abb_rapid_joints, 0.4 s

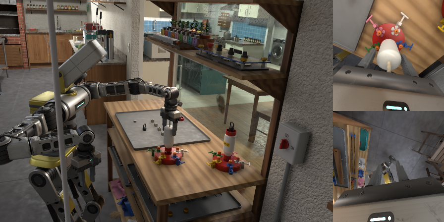R joints 100 93 -96 130 -88 93 -113, 297 -362 101, 0 0 -100, -50 -87 0, 37. L joints 100 10 -92 52 -83 96 90, 570 79 166, 0 0 -100, 75 -66 0, 69. Torso joints 420. Base. Camera 736 -1314 796, -12 93 -35, 99 15 5
T_ROB_R: MoveAbsJ [100.3,92.6,-96.3,129.9,-87.8,93.4,-112.6], vmax, fine, tool0;
T_ROB_R: g_MoveTo 36.8;
T_ROB_L: MoveAbsJ [99.7,10.1,-91.6,51.5,-82.6,95.7,90.1], vmax, fine, tool0;
T_ROB_L: g_MoveTo 68.7;
Set_torso [419.9];
Set_base [0.0,0.0,0.0];

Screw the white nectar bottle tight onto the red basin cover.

T_ROB_L: MoveAbsJ [100.2,9.8,-93.0,50.8,-81.3,95.5,141.3], vmax, fine, tool0;
